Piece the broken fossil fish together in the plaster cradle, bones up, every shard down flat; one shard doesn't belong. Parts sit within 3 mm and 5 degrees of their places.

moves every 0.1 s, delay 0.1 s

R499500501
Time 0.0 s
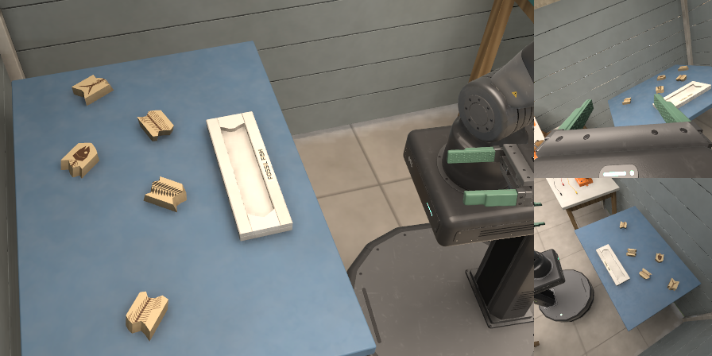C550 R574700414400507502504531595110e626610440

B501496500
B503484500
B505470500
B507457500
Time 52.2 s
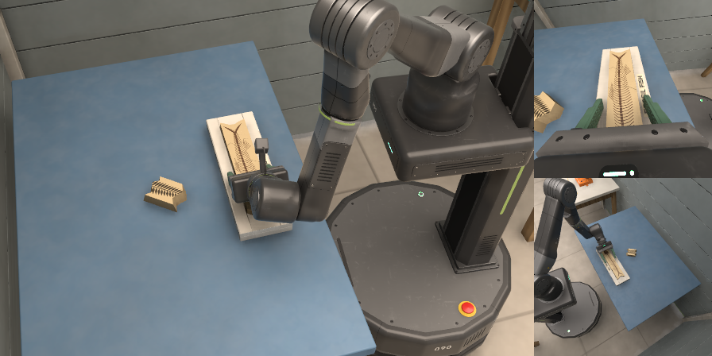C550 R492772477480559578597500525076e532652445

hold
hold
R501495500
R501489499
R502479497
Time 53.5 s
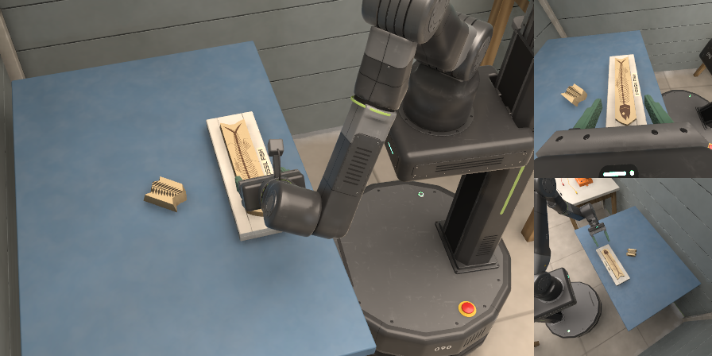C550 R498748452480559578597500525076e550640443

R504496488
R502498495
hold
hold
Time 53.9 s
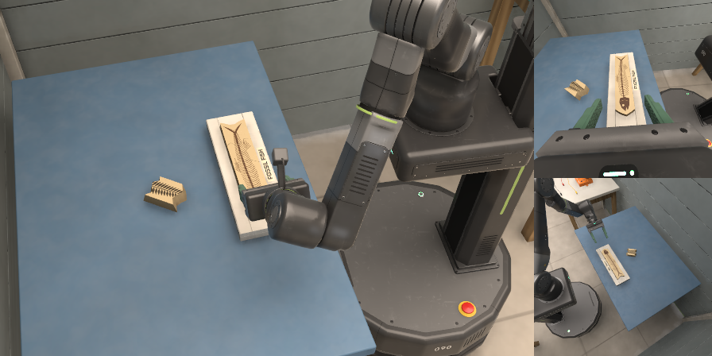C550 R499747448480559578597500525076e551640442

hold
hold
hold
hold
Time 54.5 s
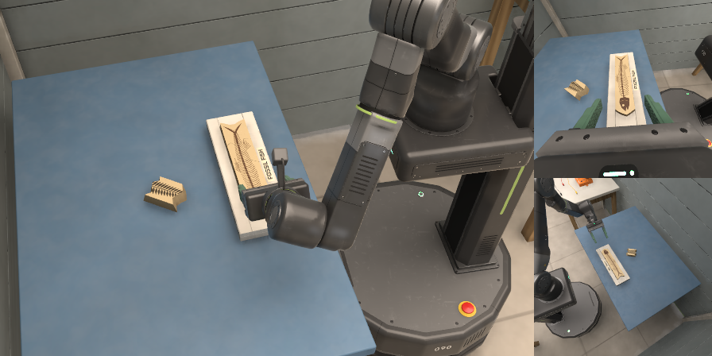C550 R499747448480559578597500525076e551640442

done
